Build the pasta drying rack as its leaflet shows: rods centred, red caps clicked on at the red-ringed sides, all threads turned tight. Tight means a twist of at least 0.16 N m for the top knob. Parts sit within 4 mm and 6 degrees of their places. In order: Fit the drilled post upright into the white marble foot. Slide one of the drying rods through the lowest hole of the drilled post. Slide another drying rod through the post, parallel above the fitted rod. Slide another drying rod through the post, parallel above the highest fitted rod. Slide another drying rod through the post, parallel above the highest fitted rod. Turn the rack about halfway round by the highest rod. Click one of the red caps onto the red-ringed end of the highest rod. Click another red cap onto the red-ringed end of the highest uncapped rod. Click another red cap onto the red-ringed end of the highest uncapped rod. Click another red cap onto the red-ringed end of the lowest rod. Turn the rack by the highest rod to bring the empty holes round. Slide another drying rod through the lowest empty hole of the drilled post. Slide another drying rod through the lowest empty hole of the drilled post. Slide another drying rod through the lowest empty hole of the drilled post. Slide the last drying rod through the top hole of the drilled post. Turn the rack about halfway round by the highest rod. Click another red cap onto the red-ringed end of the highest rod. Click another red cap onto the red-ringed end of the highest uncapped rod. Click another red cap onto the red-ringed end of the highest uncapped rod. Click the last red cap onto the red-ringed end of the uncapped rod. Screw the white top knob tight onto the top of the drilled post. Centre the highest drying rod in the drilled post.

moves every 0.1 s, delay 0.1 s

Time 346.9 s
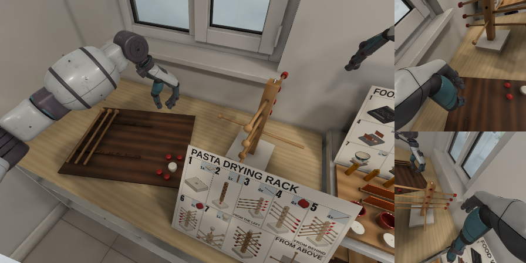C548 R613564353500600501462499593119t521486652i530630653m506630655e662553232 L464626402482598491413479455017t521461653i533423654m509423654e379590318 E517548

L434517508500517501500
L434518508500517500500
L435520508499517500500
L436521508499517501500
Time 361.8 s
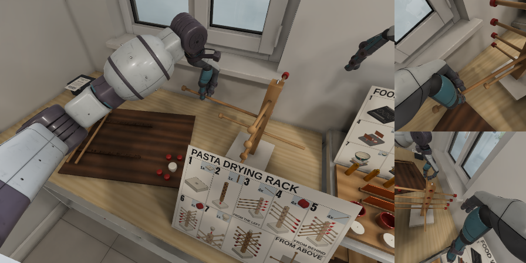C548 R613564353500600501462499593119t521486652i530630653m506630655e662553232 L508614402488598482447479418004t521456653i533431654m509431655e409592334 E517548

hold
hold
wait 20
Lt501484495m500507498
hold
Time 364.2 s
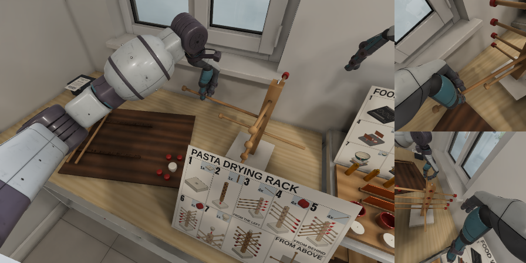C548 R613564353500600501462499593119t521486652i530630653m506630655e662553232 L508614402488598482447478418004t521456653i533431654m509431655e409592334 E517548

hold
hold
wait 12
L499500500
L495500503
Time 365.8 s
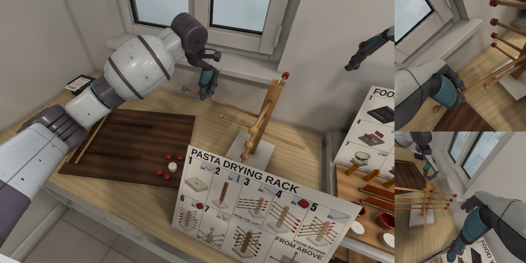C548 R613564353500600501462499593119t521486652i530630653m506630655e662553232 L508614402488598482447478418004t521456653i533431654m509431656e409592334 E517548

L490500506
L489500507
L491500505
L495499503
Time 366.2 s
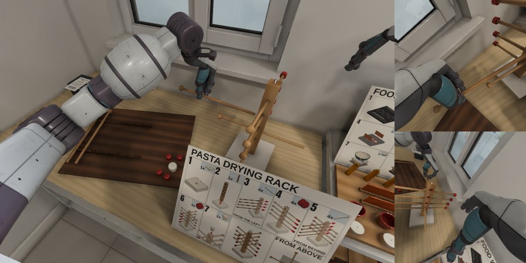C548 R613564353500600501462499593119t521486652i530630653m506630655e662553232 L504614404488598482447478418004t521456653i533431654m509430656e408592333 E517548

hold
hold
hold
Lt502484495i499507497m499508496
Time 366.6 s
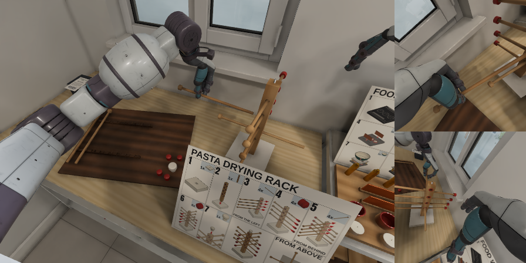C548 R613564353500600501463499593119t521486652i530630653m506630655e662553232 L504614405488598482447478418004t521456653i533431654m509430656e407592333 E517548

hold
hold
hold
hold
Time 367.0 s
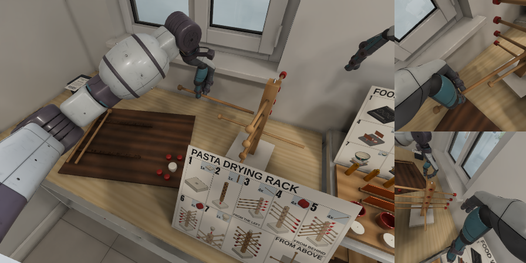C548 R613564353500600501462499593119t521486652i530630653m506630655e662553232 L504614405488598482447478418004t521456653i533431654m509431655e407592333 E517548

hold
hold
hold
hold
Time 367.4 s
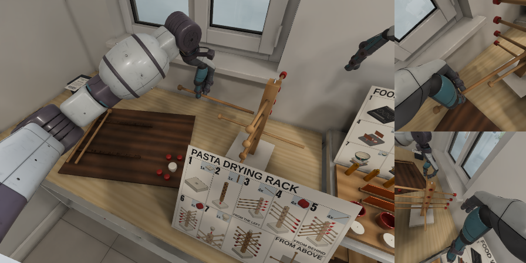C548 R613564353500600501462499593119t521486652i530630653m506630655e662553232 L504614405488598482447478418004t521456653i533431654m509431655e407592333 E517548

hold
hold
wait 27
L500501496501498502500
L501501493502497503500
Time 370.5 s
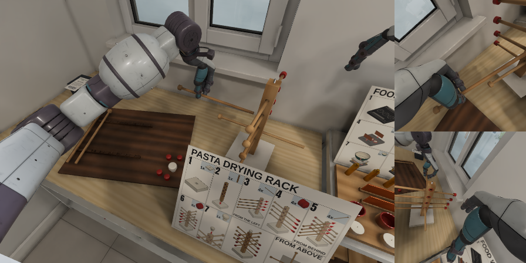C548 R613564353500600501462499593119t521486652i530630653m506630655e662553232 L504614405488598482447478418004t521456653i533431654m509431655e407592333 E517548

L504501492
L507500493
L509501494
L509500495
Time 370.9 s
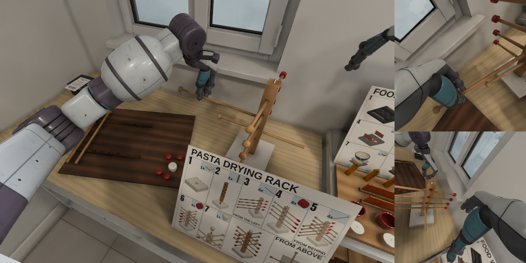C548 R613564353500600501462499593119t521486652i530630653m506630655e662553232 L505614402486598484449479416004t521456653i533431654m509431655e407592333 E517548

L506500496
hold
hold
hold
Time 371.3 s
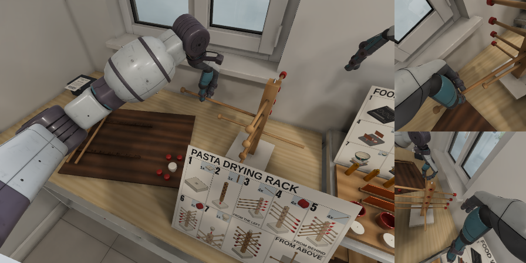C548 R613564353500600501462499593119t521486652i530630653m506630655e662553232 L507614401486598484449479416004t521456653i533431654m509431655e409593333 E517548

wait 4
Li499506498
hold
hold
hold
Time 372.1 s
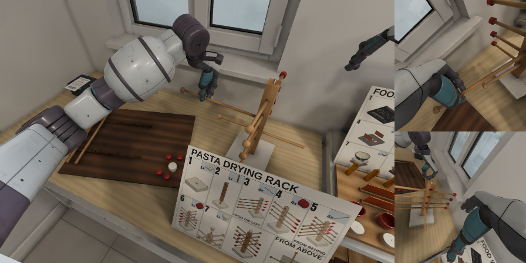C548 R613564353500600501462499593119t521486652i530630653m506630655e662553232 L507614401486598483449478417004t521456653i533430654m509431655e409593333 E517548

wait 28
Lm499509496
hold
hold
hold
L510500495
L522500488
L534500480e521503506
L541500476e525503506
L545500474
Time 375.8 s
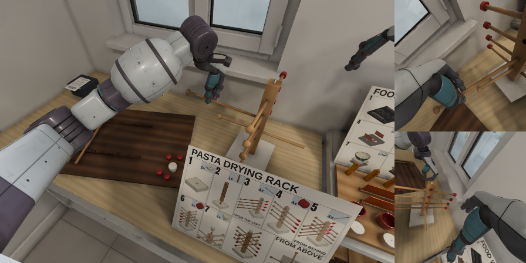C548 R613564353500600501462499593119t521486652i530630653m506630655e663553232 L515614397486598483449478417004t521456653i533430654m509431655e414594334 E517548

L546499473
L545500473
L544500473
L537500478
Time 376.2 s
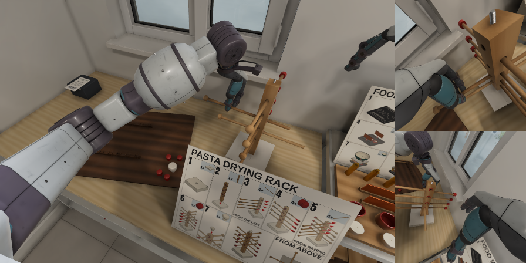C548 R613564353500600501462499593119t521486652i530630653m506630655e662553232 L532614386486598483449478417004t521456653i533430654m509431655e426596336 E517548

L527500483t501487496i499505499m500507497
L514500491t500496499i500502500m500502499
Lt500501500i500499500m500499500
L500500500
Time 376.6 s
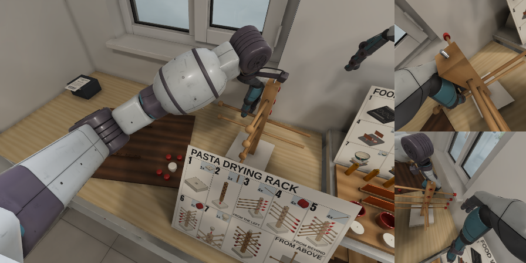C548 R613564353500600501463499593119t521486652i530630653m506630655e662553232 L544614379486598484449479417005t521456653i534430655m509431655e436597337 E517548

Lt500501500m500499500
Li500499500m500499500
Lt500503500i500497500m500497500
Lt500505499i500494499m500493499
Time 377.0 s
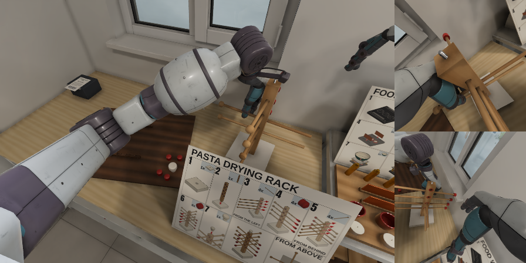C548 R613564353500600501462499593119t521486652i530630653m506630655e662553232 L544614379486598484449479416009t521458654i534429655m509429656e436597337 E517548

Lt500504500i500495500m500494499
Lt500501500i500497500
Lm500499500
hold
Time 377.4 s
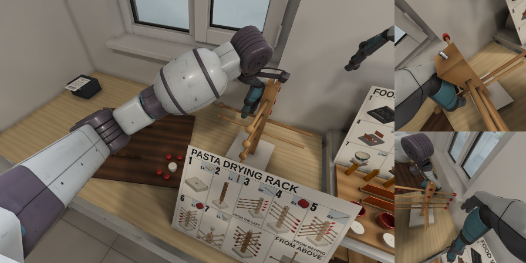C548 R613564353500600501462499593119t521486652i530630653m506630655e662553232 L544614379486598484449479416018t521462653i534423654m509423655e436597337 E517548

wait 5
L497486502
L492474505e496485508
L476474515
L460488524
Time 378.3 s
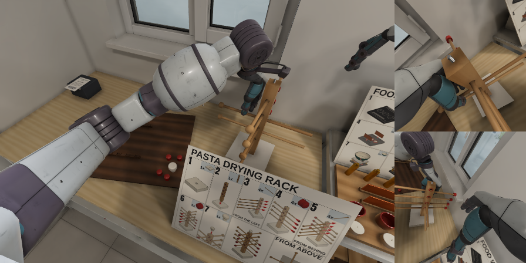C548 R613564353500600501462499593119t521486652i530630653m506630655e662553232 L543609380486598484449479416018t521461653i534423654m509423655e436595338 E517548

L449496529499501500500
L446497529500502500500
L443499525500505500500
L440502520500509500500e449493488
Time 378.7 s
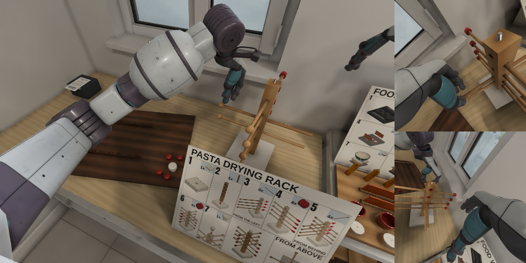C548 R613564353500600501462499593119t521486652i530630653m506630655e663553232 L525606390486598484448478417018t521461653i534423654m509423655e422592338 E517548

L436504514499513500500
L433504511500515500500
L433507510499516500500
L433509510499516500500
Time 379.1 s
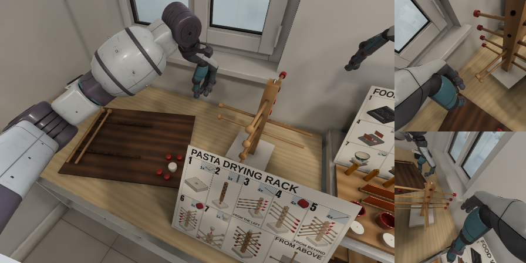C548 R613564353499600501463499593119t521486652i530630653m506630655e662553232 L500607396483598486436478427018t521461653i534423654m509423655e401589332 E517548

L434512510499516499500
L434514509500516499500
L435516509499516500500
L435517509499516500500
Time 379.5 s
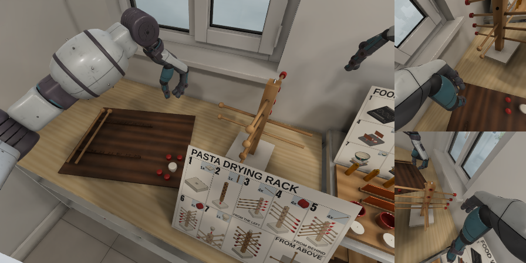C548 R613565353499600501462499593119t521486652i530630653m506630655e662553232 L473611400481598490420479443018t521461653i534423654m509423655e382587322 E517548

L436519509499516500500e469489480
L436521509500516500500
L437523509500516500500
L437525509500516500500
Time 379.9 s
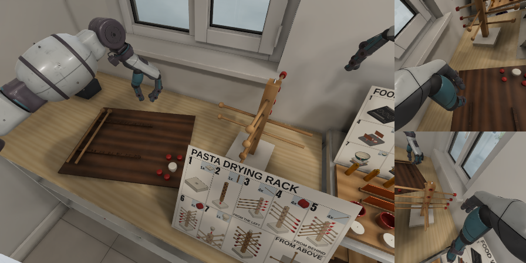C548 R613564353500600501462499593119t521486652i530630653m506630655e662553232 L447618404480598494410479463018t521461653i534423654m509423655e369583313 E517548

L437526509499516501500
L438528508499515501500
L440530508500515501500
L440531508500515501500
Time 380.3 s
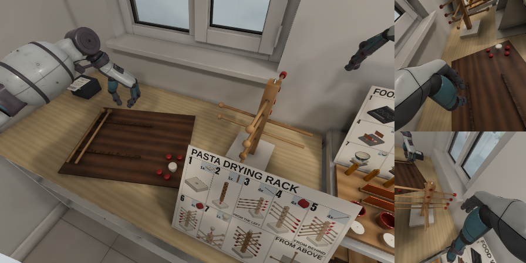C548 R613564353500600501463499593119t521486652i530630653m506630655e663553232 L422629408479598497404479484018t521461653i534423654m509423655e363581308 E517548

L441531508500515501500
L443533508500514500500
L450534507500513501500e506501506
L460533505500510501500
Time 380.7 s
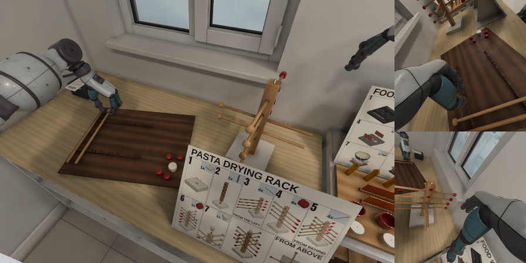C548 R613564353500600501463499593119t521486652i530630653m506630655e662553232 L398641411480598502402479504018t521461653i534423654m509423655e363582308 E517548

L477527503500506501500
L492522501
L500512501
hold
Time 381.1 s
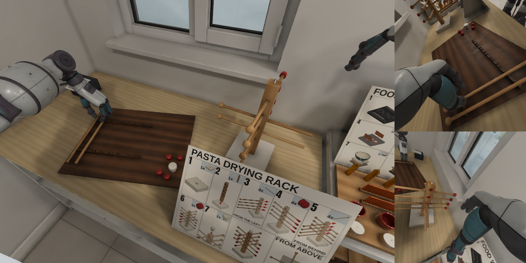C548 R613564353500600501462499593119t521486652i530630653m506630655e663553232 L387653412480598503403480513018t521461653i534423654m509423655e366584309 E517548

L501499500500500501500
L501500500
hold
hold
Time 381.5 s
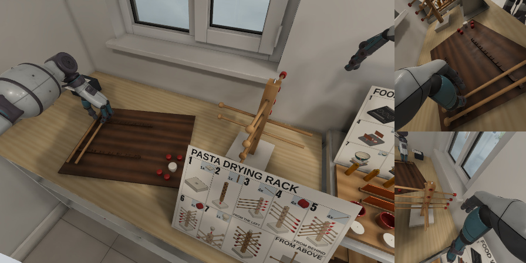C548 R613564353500600501462499593119t521486652i530630653m506630655e662553232 L387654412479598503403479513018t521461653i534423654m509423655e366584310 E517548

L500500500
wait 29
L498510497
L496519494499500500500
L496524494
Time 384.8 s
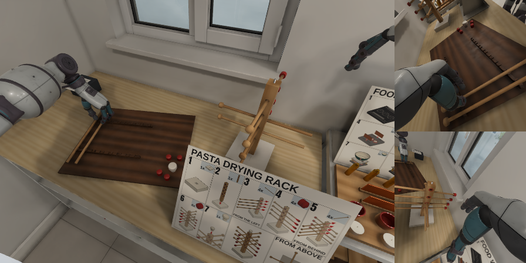C548 R613564353500600501462499593119t521486652i530630653m506630655e662553232 L386656412479598503403479513018t521461653i534423654m509423655e366585310 E517548

L498519498
L500512499
hold
hold
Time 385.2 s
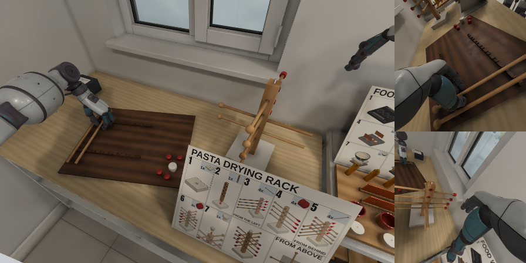C548 R613564353500600501463499593119t521486652i530630653m506630655e662553232 L386663410479598502403479513018t521461653i534423654m509423655e367588309 E517548

Lt500497500i500501500m500502500
Lt500494500i500504500m500505500
Lm500505500
Lt500495500i500504500m500506500
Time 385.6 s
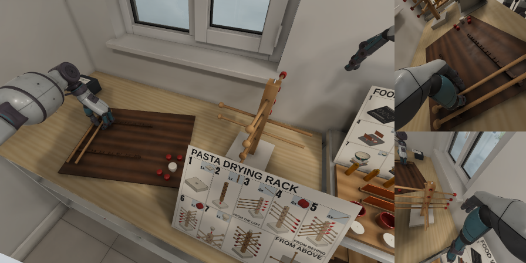C548 R613564353500600501462499593119t521486652i530630653m506630655e662553232 L386663410479598503403479513012t521458653i534425654m509426655e367588309 E517548

Li500505500m500506500
Lt500500499m500501499
Lt500500499m500500499
Lt501492498i499501499m500503498
